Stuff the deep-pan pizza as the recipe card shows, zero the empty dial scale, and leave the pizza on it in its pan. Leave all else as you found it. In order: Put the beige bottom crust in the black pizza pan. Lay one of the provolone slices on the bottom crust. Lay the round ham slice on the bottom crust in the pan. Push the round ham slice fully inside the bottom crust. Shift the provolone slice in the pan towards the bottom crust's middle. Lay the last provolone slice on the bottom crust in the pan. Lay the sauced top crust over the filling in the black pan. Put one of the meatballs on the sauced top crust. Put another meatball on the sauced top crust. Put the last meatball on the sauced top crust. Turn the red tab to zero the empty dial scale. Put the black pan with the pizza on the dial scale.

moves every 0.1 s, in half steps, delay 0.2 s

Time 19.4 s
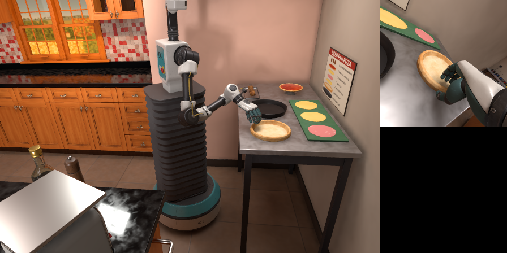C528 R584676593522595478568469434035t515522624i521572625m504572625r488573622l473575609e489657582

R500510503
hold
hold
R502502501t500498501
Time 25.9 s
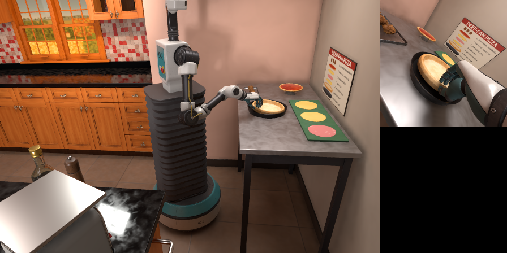C528 R595674641537592514586460533000t514542622i520552623m504556623r487564621l473556609e488663594

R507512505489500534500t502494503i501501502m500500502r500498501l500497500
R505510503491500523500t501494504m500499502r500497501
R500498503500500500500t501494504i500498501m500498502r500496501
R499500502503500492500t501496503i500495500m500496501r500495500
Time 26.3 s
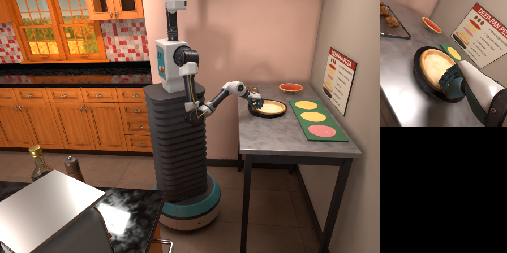C528 R596675641520598508591478535000t514546621i521555625m504555624r487563621l473554609e497665598

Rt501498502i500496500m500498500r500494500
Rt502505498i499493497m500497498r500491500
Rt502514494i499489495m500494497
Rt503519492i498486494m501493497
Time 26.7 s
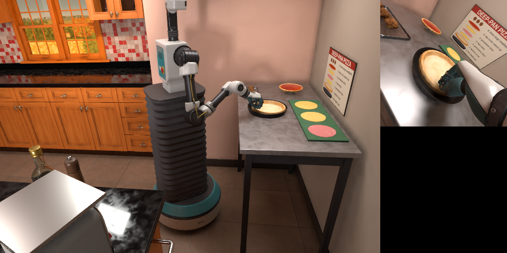C528 R596674641523597510590475535000t514544624i522553626m504552626r487557622l473553609e497665598

R500488503t503514494i499490496m501496498r500501500l499502500
R500466503t502498499i500502499m500506500r500508500l499507500
R505442503500500497500t501484501i501512501m500513500r500510500l498512500
R507428505502500494500t500481501i501513500r501507499l500511500
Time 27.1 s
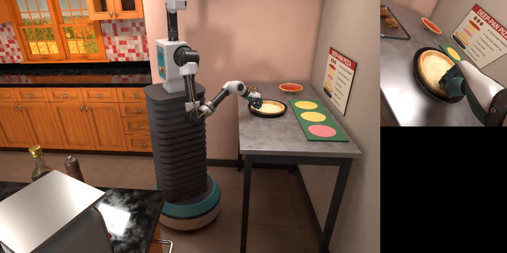C528 R596673641522597509590476535000t514546623i521553626m504551625r487552622l473554609e497665598

R510418507504500491500t500484502m500510501r500508500l501508500
R515408510505500486500l501504500
R516416509505500486500i500501500m500502500
R511432508504500488500l500501500
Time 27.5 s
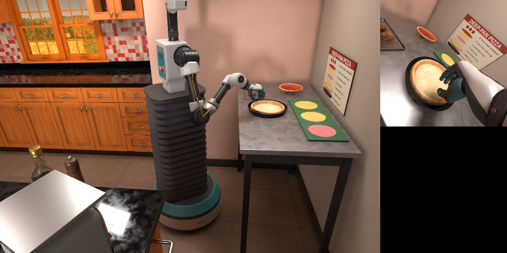C528 R598658641527596511589471535021t514529624i522565626m504564625r488563621l472566609e504663595

R505458506t501501501i499499500
R503478507501500496500
Rt500501500
R500496503
